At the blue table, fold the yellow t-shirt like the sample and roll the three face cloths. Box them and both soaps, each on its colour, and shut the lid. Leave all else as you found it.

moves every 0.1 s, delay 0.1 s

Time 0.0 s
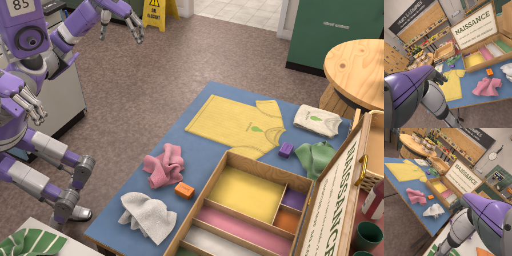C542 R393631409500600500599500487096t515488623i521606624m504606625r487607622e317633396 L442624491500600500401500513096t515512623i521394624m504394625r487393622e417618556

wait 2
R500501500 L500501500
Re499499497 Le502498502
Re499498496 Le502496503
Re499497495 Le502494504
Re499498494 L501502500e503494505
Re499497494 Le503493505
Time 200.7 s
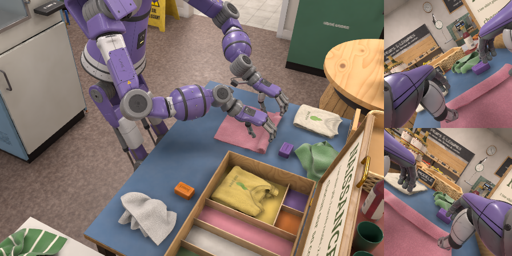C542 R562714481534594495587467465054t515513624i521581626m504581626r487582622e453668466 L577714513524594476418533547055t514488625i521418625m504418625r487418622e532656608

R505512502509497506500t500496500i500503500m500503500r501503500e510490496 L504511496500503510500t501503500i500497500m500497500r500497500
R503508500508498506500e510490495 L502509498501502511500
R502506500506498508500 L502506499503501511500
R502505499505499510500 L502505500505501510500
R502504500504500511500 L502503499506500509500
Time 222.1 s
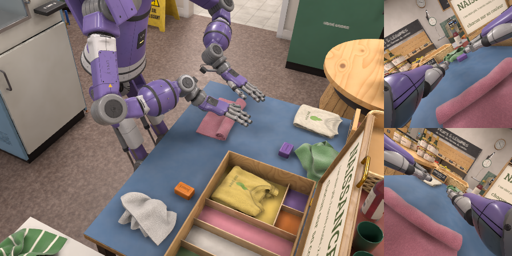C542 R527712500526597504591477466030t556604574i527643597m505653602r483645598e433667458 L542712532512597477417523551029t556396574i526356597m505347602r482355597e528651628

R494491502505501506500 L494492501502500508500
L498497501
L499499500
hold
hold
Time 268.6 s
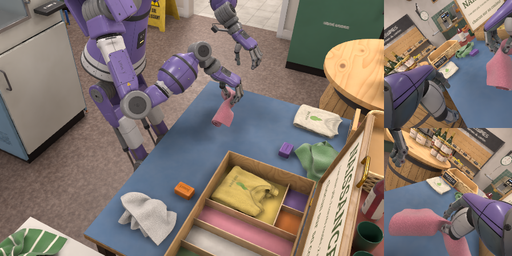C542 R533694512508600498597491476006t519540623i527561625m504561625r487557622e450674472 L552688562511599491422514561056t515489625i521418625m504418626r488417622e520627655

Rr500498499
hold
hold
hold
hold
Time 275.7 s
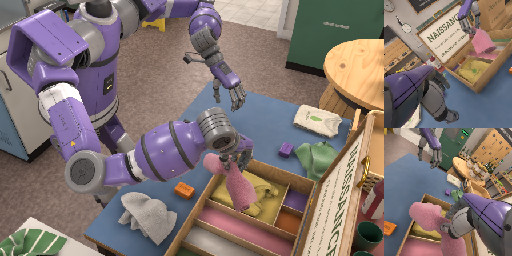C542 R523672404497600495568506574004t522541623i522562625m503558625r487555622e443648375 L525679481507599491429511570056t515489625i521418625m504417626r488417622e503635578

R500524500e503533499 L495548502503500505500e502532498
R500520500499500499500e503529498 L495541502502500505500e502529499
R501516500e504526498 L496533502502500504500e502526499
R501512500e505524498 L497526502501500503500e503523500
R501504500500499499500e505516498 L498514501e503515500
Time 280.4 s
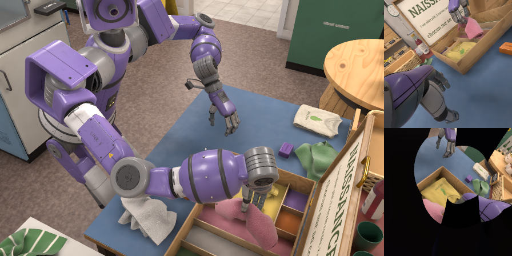C542 R535693387490596473534528590002t525542623i521562626m503556624r487554622e465656381 L522706483496600496428500570056t515489625i521418625m504417626r488417622e504656578

R499504499503490499500
R499503498502490499500t497538477
R499504498502490499500
R499504499502491499500
R499504499502493500500m501490495
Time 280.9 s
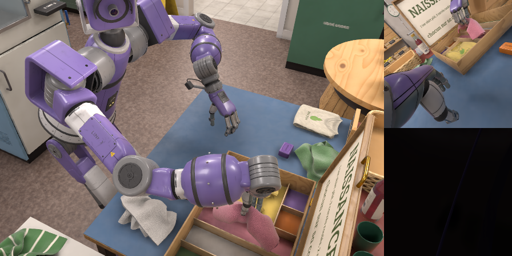C542 R535695386496597477517523596002t526543623i521562626m503556624r487554622e466656382 L522706483496600496428500570056t515489625i521418625m504417626r488417622e504656578

R500502499502494500500
hold
R500500500
hold
hold
hold
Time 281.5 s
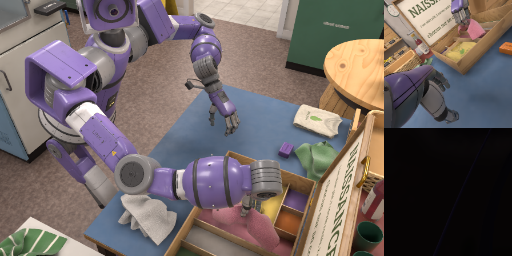C542 R535696386498598479511521597001t526543623i521562626m503555624r487554622e467655382 L522706483496600496428500570056t515489625i521418625m504417626r488417622e504656578

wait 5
R498499496500499499500
R495497492500498498500
R493497489500498497500
R492497488499497496500
R493499491499497495500
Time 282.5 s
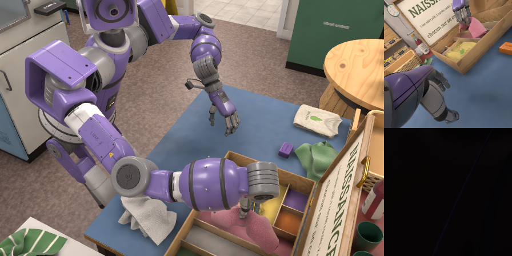C542 R533695383501598479509521597001t526543623i521562626m503555624r487554622e463656379 L522706483496600496428500570056t515489625i521418625m504417626r488417622e504656578

R494500495499497494500
R496502499499498493500
R497504500500498493500i498471487
R497506501500498493500
R497507501499498492500
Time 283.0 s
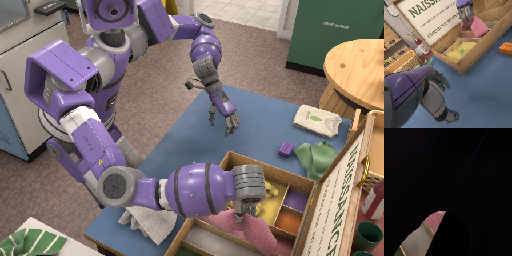C542 R531696381512597478508521597001t526543623i521563626m503555624r487554622e457659376 L522706483496600496428500570056t515489625i521418625m504417626r488417622e504656578

R498507501499499493500
R498505501500499495500
R499503501
hold
hold
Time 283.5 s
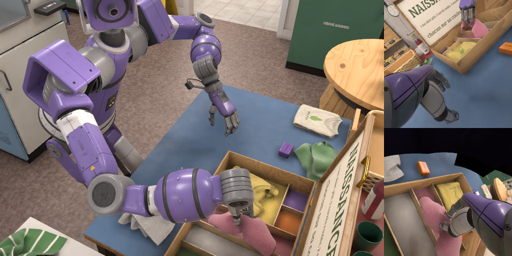C542 R531699381522595478507521597001t526543623i521563626m503555624r487554622e451664374 L522706483496600496428500570056t515489625i521418625m504417626r488417622e504656578

hold
hold
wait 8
R502500503
R504500507
R506500512500499500500
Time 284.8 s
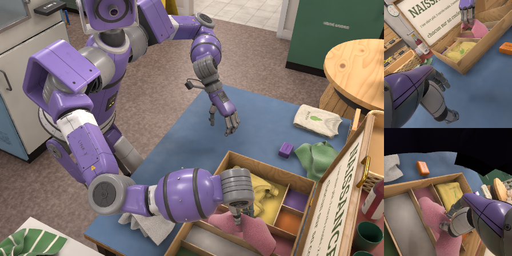C542 R531699383522595478507521598001t526543623i521563626m503555624r487554622e452664375 L522706483496600496428500570056t515489625i521418625m504417626r488417622e504656578

R507500514
R507500514499498499500
R507500513
R505500510500499500500
R504501507501499501500
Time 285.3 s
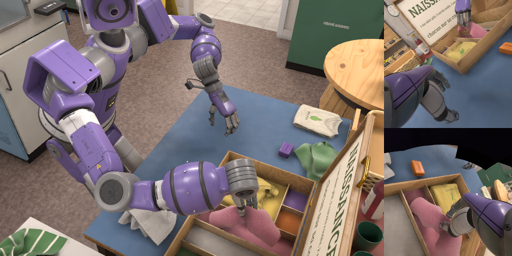C542 R535699389523595478505521598001t526543623i521563626m503555624r487554622e455664377 L522706483496600496428500570056t515489625i521418625m504417626r488417622e504656578

R503502504501501502500
R503503503501503504500
R503505502502505505500
R503507501502505505500
R503510500502505505500
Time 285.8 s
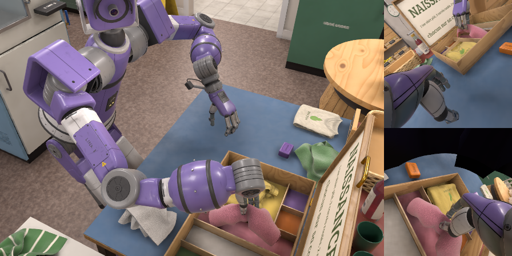C542 R536701391516597480509519598001t526543623i521563626m503555624r487554622e459664380 L522706483496600496428500570056t515489625i521418625m504417626r488417622e504656578

R503511499502505505500
R502510500501504504500
R502507500500503503500
R501504500500502502500
hold
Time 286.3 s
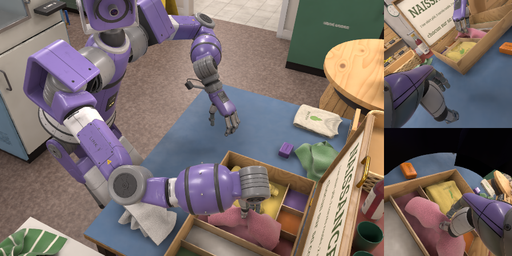C542 R537705391508598481514518597001t526543623i521563626m503555624r487554622e461664382 L522706483496600496428500570056t515489625i521418625m504417626r488417622e504656578

hold
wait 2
R499501497500502500500
R498502494500504500500
R496504491500506500500
R496505490500508500500
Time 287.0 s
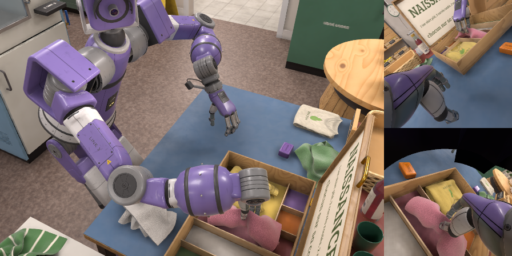C542 R536706390507598481517518597001t525543623i521563626m503555624r487554622e461664382 L522706483496600496428500570056t515489625i521418625m504417626r488417622e504656578

R497507491501509500500
R499508494501508499500
R499509496503508499500
R500509497504508499500
R500510497505507499500
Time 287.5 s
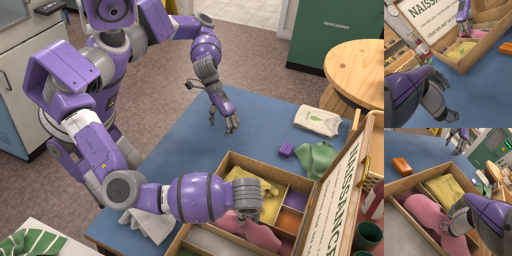C542 R535709386505598482530516594001t525543623i521563626m503556624r487554622e457667380 L522706483496600496428500570056t515489625i521418625m504417626r488417622e504656578

R500511498505507499500
R500509498504506499500m502490495
R500507499503504499500
hold
hold
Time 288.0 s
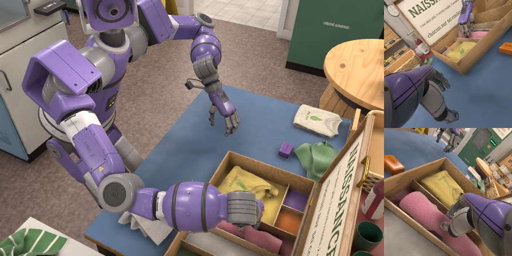C542 R535714385505599490541507591002t524543623i521563626m504556624r487554622e455670380 L522706483496600496428500570056t515489625i521418625m504417626r488417622e504656578

hold
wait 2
R502503503501501500500e500499500
R504506506502502499500e500500501
R503506506502502499500e500502502
R502504504503501499500
